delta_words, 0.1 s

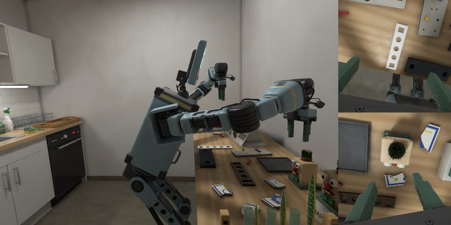R 533 236 743, 0 100 0, 23 0 -97, 58. L 362 96 1265, 0 100 0, -11 0 -99, 110. Base. Camera 451, -1 14 99, 100 5 0

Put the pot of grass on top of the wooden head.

R left 11 up 5 away 2 tipaway 0 L right 1 down 1 tipaway 0 B500500500
